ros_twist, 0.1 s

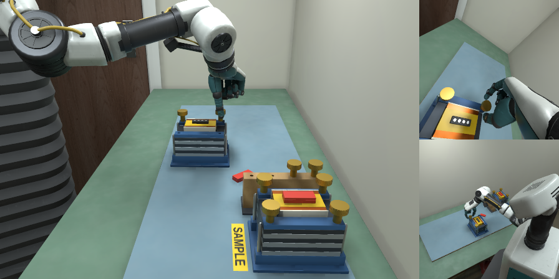R 493 -408 122, 0 0 -100, 71 70 0, 15, tips 8 26 125, 24 67 126, 7 45 69, -10 42 62, -22 41 56. Base. Camera 97 -1089 398, 43 80 -41, 88 -48 -1

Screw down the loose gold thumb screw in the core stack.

twist: {linear: {x: 0.000, y: 0.000, z: 0.000}, angular: {x: 0.00, y: 0.00, z: 0.00}}
gripper: {position: 0.003}
thumb: {thumb_x: 0.024, thumb_y: 0.021, thumb_z: -0.009}
index: {index_x: -0.015, index_y: -0.021, index_z: -0.010}
middle: {middle_x: 0.000, middle_y: 0.000, middle_z: 0.000}
ring: {ring_x: 0.000, ring_y: 0.000, ring_z: 0.000}
little: {little_x: 0.000, little_y: 0.000, little_z: 0.000}
cmd_vel: {linear: {x: 0.000, y: 0.000}, angular: {z: 0.00}}
